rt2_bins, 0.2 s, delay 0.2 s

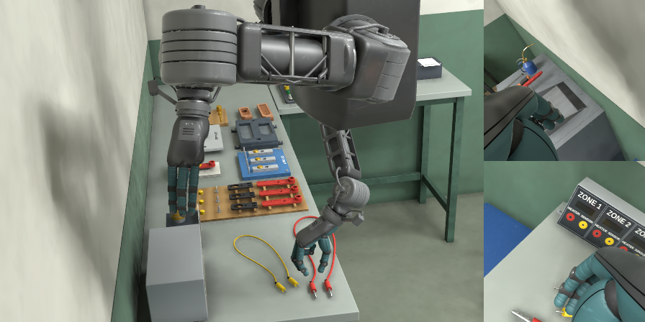R 15 -156 61, 2 8 -100, 99 -14 1, 24, tips 15 27 125, 23 66 125, 6 67 125, -10 40 66. L 352 103 481, 7 -13 -99, -31 -95 10, 96, tips 15 12 123, 21 -106 124, 4 -106 125, -13 -107 122. Base. Camera 464 1209 1050, -19 -89 -42, -97 24 -7

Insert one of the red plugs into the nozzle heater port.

0 128 128 127 128 128 128 190 128 128 128 128 128 128 128 128 128 128 128 128 128 128 128 128 128 128 0 128 128 128 128 128 128 128 128 128 128 128 128 128 128 128
